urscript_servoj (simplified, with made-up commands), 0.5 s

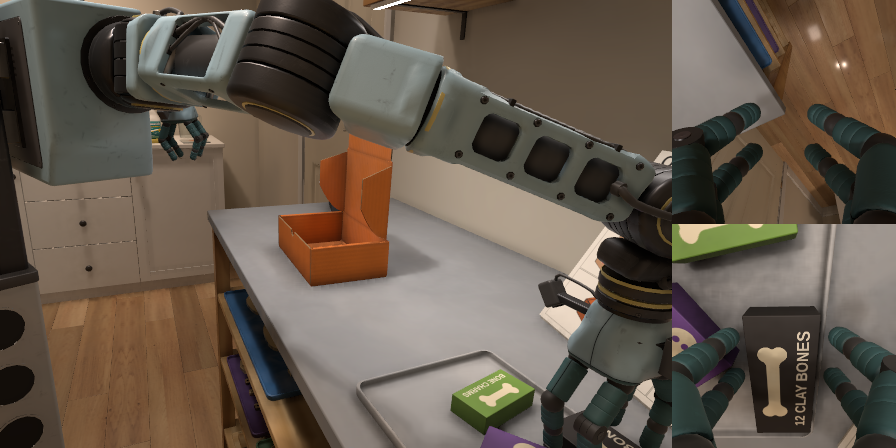R joints 84 101 -110 55 106 -70 -26, 217 -744 33, 0 0 -100, 92 -39 0, 66, tips 18 -41 131, 19 41 131, -19 41 131, -19 -41 131. L joints 64 75 -56 131 84 -96 -2, 390 269 172, 14 0 -99, -57 82 -8, 34, tips 18 25 131, 19 -25 131, -19 -26 131, -19 25 131. Torso joints 690. Base. Camera -215 -790 335, 72 64 -28, 67 -74 3
right: servoj([1.4656, 1.7555, -1.9117, 0.9618, 1.8550, -1.2246, -0.4460])
right: rq_move(104)
right: set_thumb([0.018, -0.041, 0.131])
right: set_index([0.019, 0.041, 0.131])
right: set_middle([-0.019, 0.041, 0.131])
right: set_ring([-0.019, -0.041, 0.131])
left: servoj([1.1221, 1.3119, -0.9792, 2.2897, 1.4745, -1.6795, -0.0294])
left: rq_move(177)
left: set_thumb([0.018, 0.025, 0.131])
left: set_index([0.019, -0.025, 0.131])
left: set_middle([-0.019, -0.026, 0.131])
left: set_ring([-0.019, 0.025, 0.131])
set_torso([0.690])
set_base([0.000, 0.000, 0.0000])

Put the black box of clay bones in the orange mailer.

right: servoj([1.4626, 1.7516, -1.9241, 0.9591, 1.8664, -1.2108, -0.4485])
right: rq_move(127)
right: set_thumb([0.018, -0.036, 0.131])
right: set_index([0.019, 0.036, 0.131])
right: set_middle([-0.019, 0.036, 0.131])
right: set_ring([-0.019, -0.036, 0.131])
left: rq_move(176)
left: set_thumb([0.018, 0.026, 0.131])
left: set_middle([-0.019, -0.025, 0.131])
set_base([0.000, 0.000, 0.0006])
